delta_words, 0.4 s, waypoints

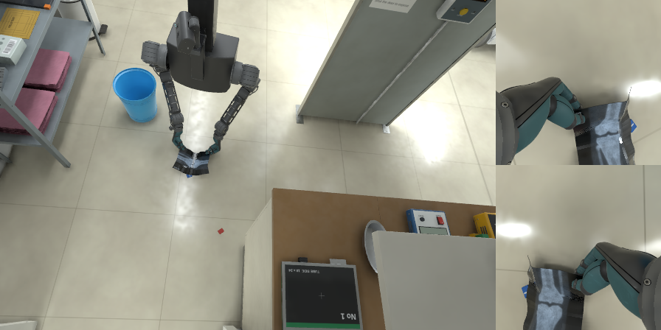R -183 1863 952, 55 48 -69, -58 81 10, 0, tips 15 40 124, 21 50 126, 4 49 125, -12 47 122. L -5 1862 930, -74 47 -47, -57 -81 9, 0, tips 15 -40 124, 22 -50 125, 3 -51 125, -13 -46 121. Base. Camera 1910, 13 90 42, 99 -15 0

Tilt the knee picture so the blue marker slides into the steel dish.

R right 0 tipaway 0 open 1t501524489i498481490m500494497r500498499 L away 1 tipaway 0t502475489i497517492m502508496r501500499 B500500500
